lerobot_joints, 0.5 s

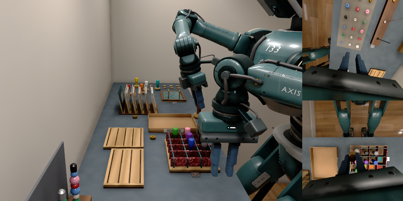R joints 111 19 -105 110 -55 82 70, 304 -32 160, -31 -7 -95, -23 97 1, 19. L joints 112 87 -104 126 96 -96 -50, 331 363 152, 1 0 -100, 100 1 1, 20. Torso joints 342. Base. Camera 495 853 466, -2 -95 -32, -100 2 2
{"right_j1.pos": 111.4, "right_j2.pos": 18.6, "right_j3.pos": -104.7, "right_j4.pos": 109.8, "right_j5.pos": -55.3, "right_j6.pos": 82.0, "right_j7.pos": 69.7, "right_grip.pos": 17, "left_j1.pos": 111.9, "left_j2.pos": 86.7, "left_j3.pos": -103.5, "left_j4.pos": 126.0, "left_j5.pos": 95.7, "left_j6.pos": -95.6, "left_j7.pos": -49.9, "left_grip.pos": 18, "t1.pos": 342.5, "forward.pos": 0.0, "left.pos": 0.0, "turn_left.pos": 0.0}

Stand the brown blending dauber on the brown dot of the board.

{"right_j1.pos": 108.0, "right_j2.pos": -1.7, "right_j3.pos": -103.7, "right_j4.pos": 91.3, "right_j5.pos": -51.2, "right_j6.pos": 78.4, "right_j7.pos": 80.7, "right_grip.pos": 11, "left_j1.pos": 111.9, "left_j2.pos": 86.7, "left_j3.pos": -103.5, "left_j4.pos": 126.0, "left_j5.pos": 95.8, "left_j6.pos": -95.7, "left_j7.pos": -49.9, "left_grip.pos": 18, "t1.pos": 342.1, "forward.pos": -0.1, "left.pos": -0.2, "turn_left.pos": 0.0}
